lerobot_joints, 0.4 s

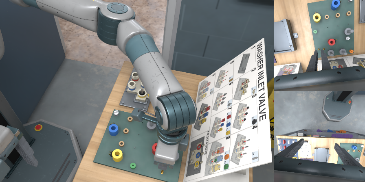R joints 101 56 -81 124 -74 101 -109, 475 -279 238, 0 0 -100, 0 100 0, 128. L joints 84 0 -82 50 -99 93 -124, 740 -36 81, -1 0 -100, -11 99 0, 14. Torso joints 713. Camera 777 -346 776, -23 59 -78, 93 36 0
{"right_j1.pos": 101.2, "right_j2.pos": 55.8, "right_j3.pos": -81.1, "right_j4.pos": 124.5, "right_j5.pos": -74.5, "right_j6.pos": 101.2, "right_j7.pos": -109.3, "right_grip.pos": 100, "left_j1.pos": 84.5, "left_j2.pos": -0.5, "left_j3.pos": -81.5, "left_j4.pos": 50.1, "left_j5.pos": -99.4, "left_j6.pos": 93.1, "left_j7.pos": -124.0, "left_grip.pos": 11, "t1.pos": 713.0}

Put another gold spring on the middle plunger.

{"right_j1.pos": 101.2, "right_j2.pos": 55.9, "right_j3.pos": -81.1, "right_j4.pos": 124.4, "right_j5.pos": -74.5, "right_j6.pos": 101.2, "right_j7.pos": -109.4, "right_grip.pos": 100, "left_j1.pos": 84.0, "left_j2.pos": -1.2, "left_j3.pos": -81.9, "left_j4.pos": 49.1, "left_j5.pos": -99.9, "left_j6.pos": 92.0, "left_j7.pos": -124.3, "left_grip.pos": 11, "t1.pos": 713.0}
